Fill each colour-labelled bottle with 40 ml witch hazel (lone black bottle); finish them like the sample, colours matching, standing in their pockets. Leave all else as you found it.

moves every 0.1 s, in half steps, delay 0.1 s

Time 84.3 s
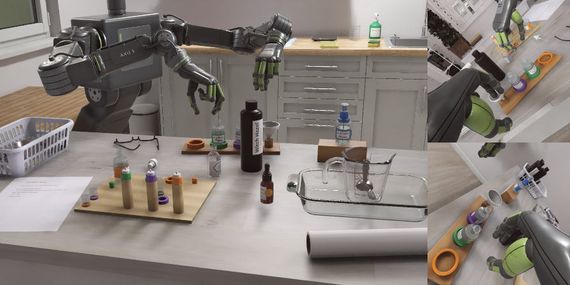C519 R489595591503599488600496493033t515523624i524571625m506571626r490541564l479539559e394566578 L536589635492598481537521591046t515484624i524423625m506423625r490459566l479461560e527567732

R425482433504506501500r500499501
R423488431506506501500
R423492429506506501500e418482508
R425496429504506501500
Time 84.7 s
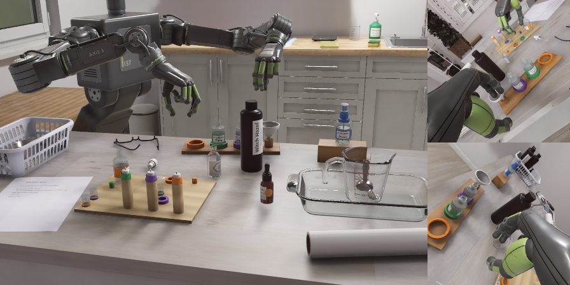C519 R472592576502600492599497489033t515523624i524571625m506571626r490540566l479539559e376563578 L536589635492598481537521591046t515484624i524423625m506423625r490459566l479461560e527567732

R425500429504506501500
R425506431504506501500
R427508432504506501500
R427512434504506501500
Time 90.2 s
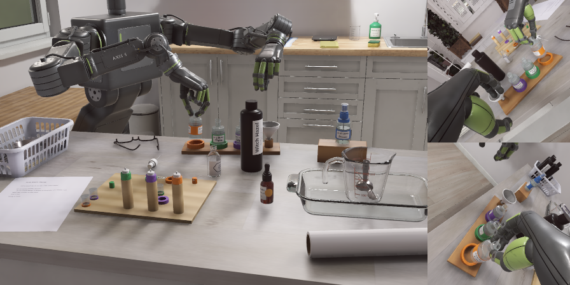C519 R483599602499600500600501496006t515536624i524560625m506554625r490542556l478542551e388566577 L536589635492598481537521591046t515484624i524423625m506423625r490459566l479461560e527567732

hold
hold
hold
hold
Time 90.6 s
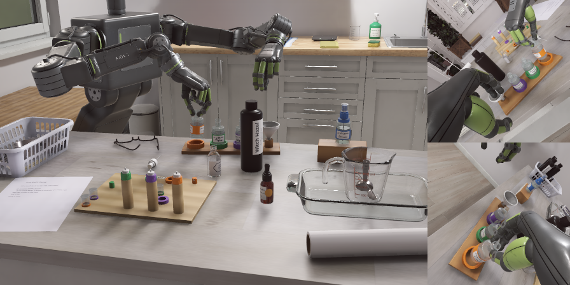C519 R484599603500600500600500496006t515536624i524560625m506554625r490542556l478542551e390566578 L536589635492598481537521591046t515484624i524423625m506423625r490459566l479461560e527567732

R496498499500500496500
R494498497499500492500
R492498499499500492500
R494498499501500494500
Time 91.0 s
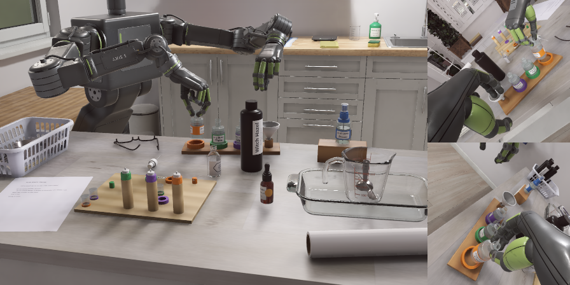C519 R483600602503600499600497496006t515536624i524560625m506554625r490542556l478542551e388567577 L536589635492598481537521591046t515484624i524423625m506423625r490459566l479461560e527567732

R496498499t502513496i498488496m500498499r500501500
R498498500500500498500
hold
hold
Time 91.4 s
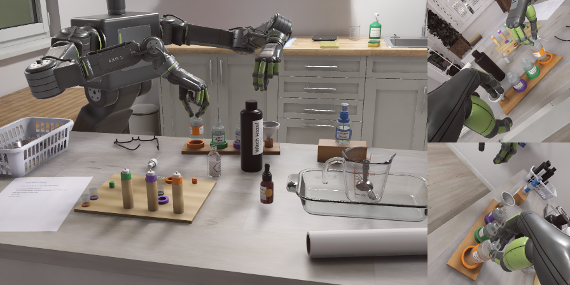C519 R483600602506600500600494496006t515535624i525560625m506554625r490543556l478542551e386567577 L536589635492598481537521591046t515484624i524423625m506423625r490459566l479461560e527567732

R499498504
R497500506
R495504507t503515495i497488496m500497498
R493506509m500496498
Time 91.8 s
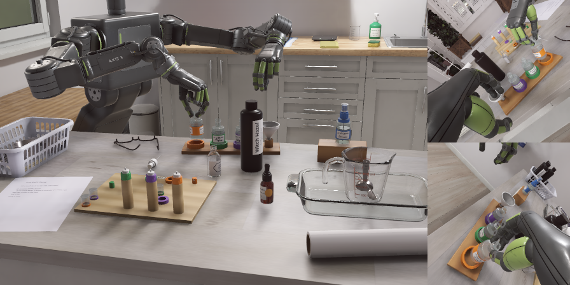C519 R483600602506600500600494496006t515535624i525559625m506554625r490543556l478542551e386567578 L536589635492598481537521591046t515484624i524423625m506423625r490459566l479461560e527567732

R493506509
R495504507i497487495
Rt503516495
R498500502
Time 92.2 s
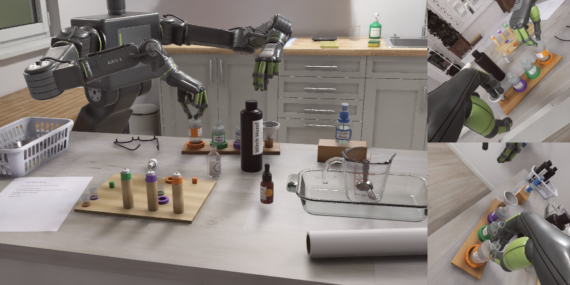C519 R482602603506600500600494496006t515535624i525559626m506554625r490543556l478542551e385568578 L536589635492598481537521591046t515484624i524423625m506423625r490459566l479461560e527567732

R498502502
R498506502t503516494
R498508502
R498508502
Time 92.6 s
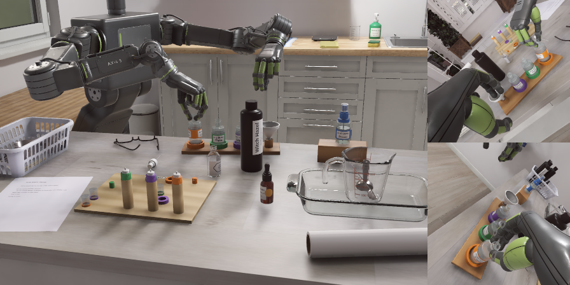C519 R482603603506600500600494496006t515536624i525559626m506554625r490543556l478542551e384568578 L536589635492598481537521591046t515484624i524423625m506423625r490459566l479461560e527567732

R498510502
R498510502
R500508502
R500506502
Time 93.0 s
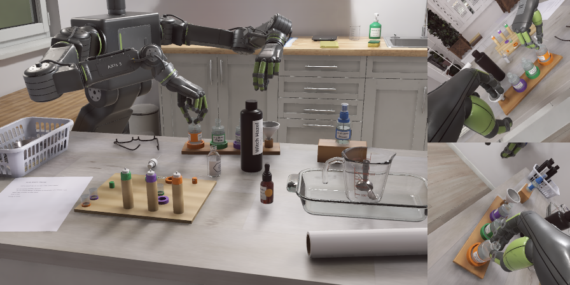C519 R482606603505600500600495496006t515536624i525559626m506554625r490543556l478542551e384569578 L536589635492598481537521591046t515484624i524423625m506423625r490459566l479461560e527567732

hold
hold
R498498500t504514495m500498499
R500498500500498500500t502506498i498494498m500499499
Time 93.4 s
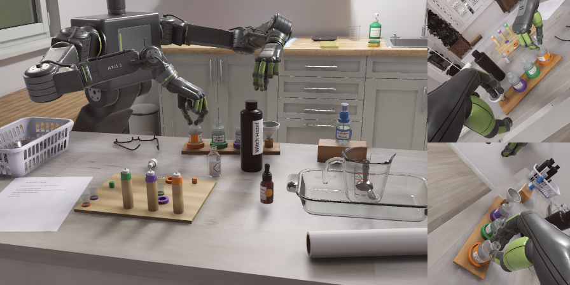C519 R482606603506600500600494496006t515536624i525559626m506554625r490543556l478542551e384570578 L536589635492598481537521591046t515484624i524423625m506423625r490459566l479461560e527567732

R500498500t500499500i500501500m500501500
R498496500t499498500i500503500m500503500
R498486500t499496500i500505500m500505500
R500474502t500487500i500512499m500516500r500499502l500499501
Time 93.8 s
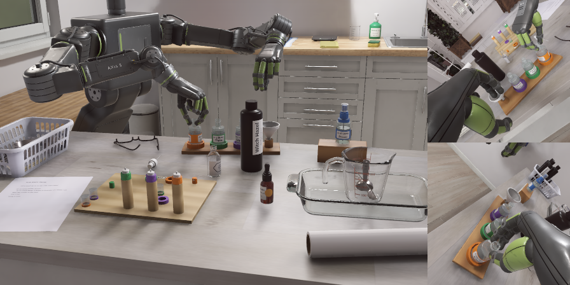C519 R482606603505600500600495497010t515533624i525562626m506556625r490543556l478542551e384570578 L536589635492598481537521591046t515484624i524423625m506423625r490459566l479461560e527567732

R508466503502502498500t500489500i499511500m500515501r500499504l500498505
R518464502503508494500i499506500l500499504
R524472501509522489500t500498500r500498506l501498504
R528482501514534482500r500499505l501499504
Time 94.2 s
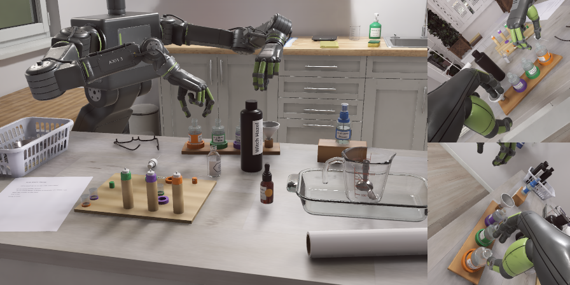C519 R484600603508600501600492494034t515522624i524572626m506571625r490542559l478540554e386568578 L536589635492598481537521591046t515484624i524423625m506423625r490459566l479461560e527567732

R536486502517540478500r499500503l501499504
R549482502519542475500r500500502
R565476502517542474500r500500502e549520508
R575474503517542476500l500500501e566520512
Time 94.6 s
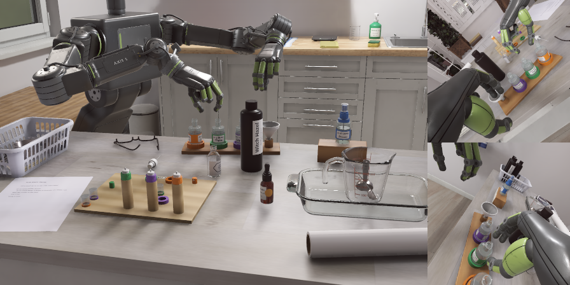C519 R495596603527596509590479461034t515522624i524572626m506572625r490541564l479539559e390572578 L536589634492598481537521591046t515484624i524423625m506423625r490459566l479461560e527567732

R561478503519542475500e554526514
R539486503519542475500r500499501
R525488503517544476500
R525488505519544474500
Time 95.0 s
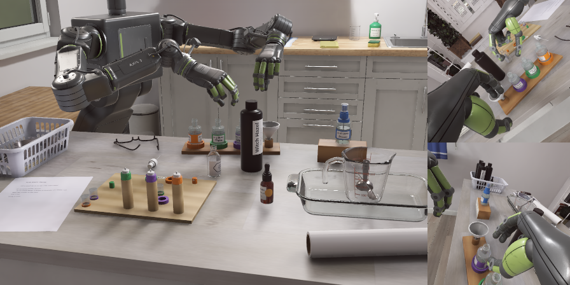C519 R507592603547588510568471433034t515522624i524572626m506572625r490540566l479539559e400577581 L536590635492598481537521591046t515484624i524423625m506423625r490459566l479461560e527567732

R529488505519544474500
R533488504519544475500
R535488504519544475500e558528533
R535488504519544475500e561522537
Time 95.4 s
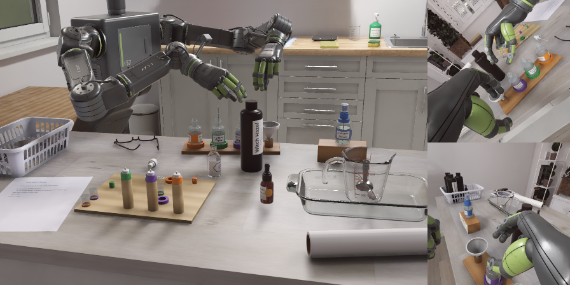C519 R515589603565576503536473411034t515522624i524572626m506572625r490540566l479539559e410585587 L536589635492598481537521591046t515484624i524423625m506423625r490459566l479461560e527567732

R535486504519544475500e563520541
R537486506519544475500
R537486506517542476500
R539484505517542476500
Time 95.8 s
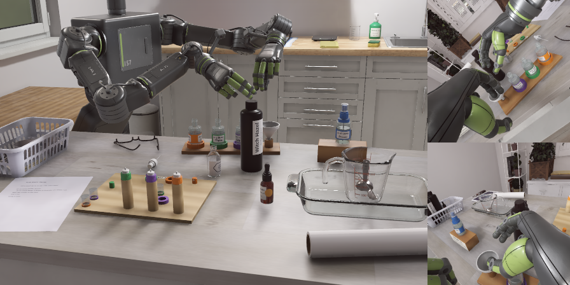C519 R523587603576565492505481402034t515522624i524572626m506572625r490540566l479539559e424590596 L536590635492598481537521591046t515484624i524423625m506423625r490459566l479461560e527567732

R539486505517540478500
R535486506516536480500
R525488505510526485500e541490537
R512492503505516489500
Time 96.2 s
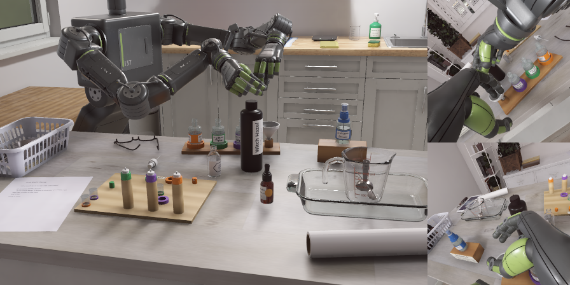C519 R532584604581552474471497404034t515522624i524572626m506572625r490540566l479539559e438591608 L536589635492598481537521591046t515484624i524423625m506423625r490459566l479461560e527567732

R504496500503506496500
hold
R496496499500500500500
hold
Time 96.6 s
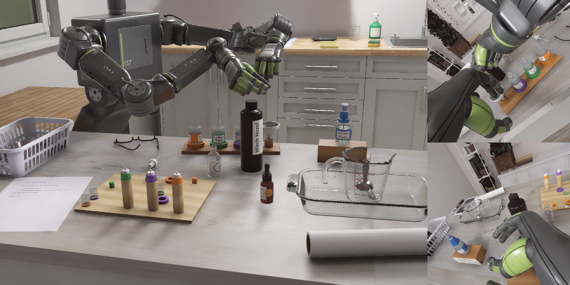C519 R534583604581550471467500406034t515522624i524572626m506572625r490540566l479539559e441590611 L536589635492598481537521591046t515484624i524423625m506423625r490459566l479461560e527567732

hold
Rt500496501i500505501m500502500r500500501
Rt500486502i500516502m500511502r500498512l501499504
Rt500475501i498524501m499523502r498508537l501501526
Rt501471498i497528498m498529500r497539553l497524546
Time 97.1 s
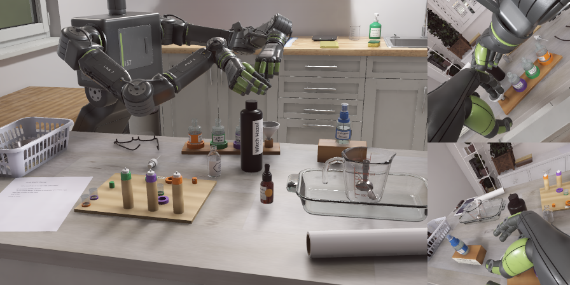C519 R534583604581550471467500406051t514514626i524582627m506578627r490538574l479538562e441590611 L536589635492598481537521591046t515484624i524423625m506423625r490459566l479461560e527567732

Rt501479497m498524498r495565541l491557540
Ri499510497r499551520l492562517
Rr501528501l497540499
Rt500496499i500501500r501513498l500518494
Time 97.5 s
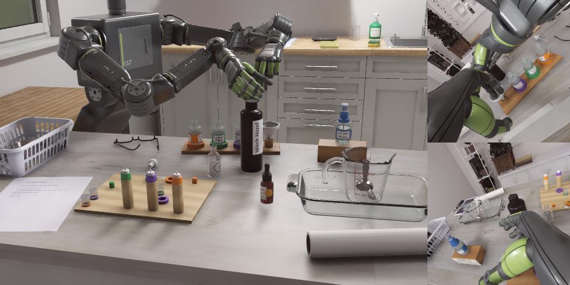C519 R534583604581550471467500406096t515490624i521605624m504606626r487597624l472594607e441590611 L536589635492598481537521591045t515484624i524423625m506423625r490459566l479461560e527567732

hold
Rt499496499r500506499
Rl500502499 Lm500499500 B500500499
B502504491
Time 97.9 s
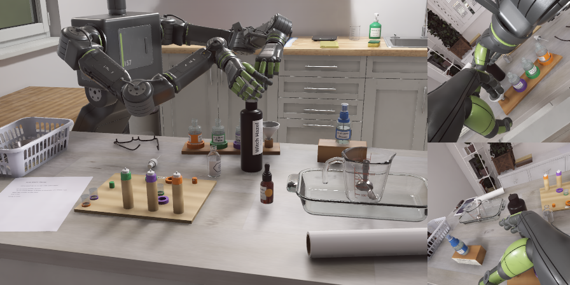C519 R534583604581550471467500406096t515488623i521606624m504606625r487607622l472603603e441590611 L536589635492598481537521591045t515484624i524423625m506423625r490459566l479461560e527567732

Rt500497499 B505511477
B508518461
R504500503 Lm500498500 B511524448
B513528439
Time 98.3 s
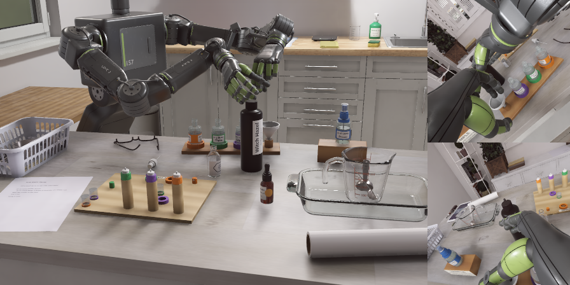C519 R529583596579550464459500409096t515488623i521606624m504606625r487607622l472605602e439590611 L534589627491598481545521587045t515484624i524423625m506423625r490459566l479461560e533567726

B514530433
B515530432
B514529435
B512525443
